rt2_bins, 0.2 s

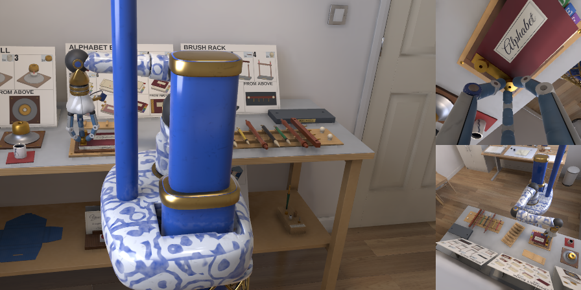R 414 268 853, 1 -1 -100, -99 -15 -1, 15, tips 0 -14 146, 16 8 147, -14 7 147. Base. Camera -1033 200 1476, 88 -24 -41, -23 -97 6

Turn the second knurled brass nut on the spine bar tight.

0 128 127 128 128 128 45 254 128 128 128 128 128 128 128 128 128 128 128 128
